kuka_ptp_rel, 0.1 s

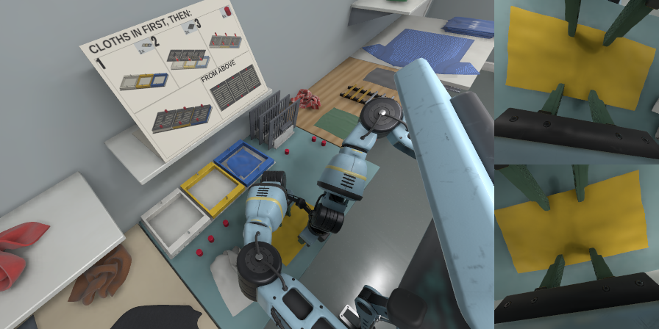R joints 128 5 -125 114 75 -58 113, 400 -12 23, 22 -1 -97, 0 -100 1, 47. L joints 107 3 -102 64 101 -83 -119, 502 -12 22, -24 1 -97, -1 100 1, 46. Torso joints 430. Base. Camera 279 320 821, 50 -42 -76, -72 -69 -9

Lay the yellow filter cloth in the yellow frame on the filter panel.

R: PTP_REL {A1 -0.15, A2 -0.04, A3 -0.06, A4 -0.26, A5 -0.03, A6 0.06, A7 -0.16}
L: PTP_REL {A1 -0.10, A2 -0.03, A3 -0.02, A4 -0.09, A5 -0.07, A6 0.06, A7 -0.05}
